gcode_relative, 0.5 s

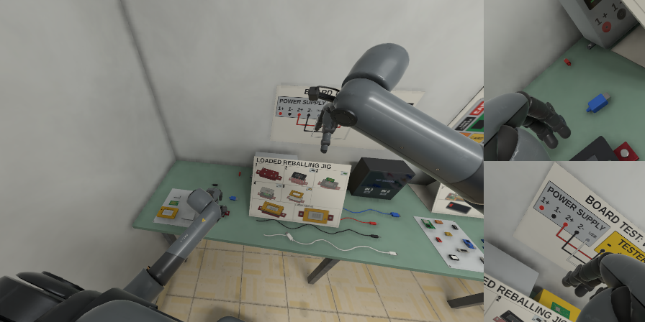R 597 -88 475, 0 0 -100, 100 0 0, 96, tips 17 -13 122, 29 106 123, 6 107 125, -18 107 121. L 532 274 61, 3 4 -100, -99 -14 -3, 63, tips 17 -7 124, 27 -86 124, 6 -86 125, -13 -40 67. Base. Camera 131 24 742, 72 22 -66, 29 -96 0

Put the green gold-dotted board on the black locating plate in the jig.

T2 G91 G1 X0.0 Y0.0 Z0.0 A0.0 B0.0 C0.0 S68.3
T2 M100 (thumb) -0.2 18.2 -1.4
T2 M100 (index) 1.8 -17.6 -0.3
T2 M100 (middle) 0.0 40.1 -40.5
